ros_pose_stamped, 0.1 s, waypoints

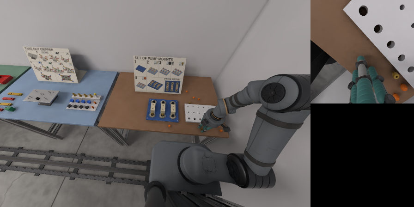R 303 -136 878, 0 0 -100, 100 0 0, 25. Base. Head 5 56. Camera 11 175 1587, 56 5 -83, 9 -100 0
pose: {position: {x: 0.3033, y: -0.1363, z: 0.8778}, orientation: {x: 0.709, y: 0.706, z: 0.002, w: 0.001}}
gripper: {position: 0.0248}
base: {forward: 0.0000, left: 0.0000, turn_left: 0.000}
head: {pan: 0.086, tilt: 0.977}

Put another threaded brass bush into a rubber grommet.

pose: {position: {x: 0.3033, y: -0.1363, z: 0.8778}, orientation: {x: 0.712, y: 0.702, z: 0.001, w: 0.000}}
gripper: {position: 0.0000}
base: {forward: 0.0000, left: -0.0001, turn_left: 0.000}
head: {pan: 0.076, tilt: 0.977}
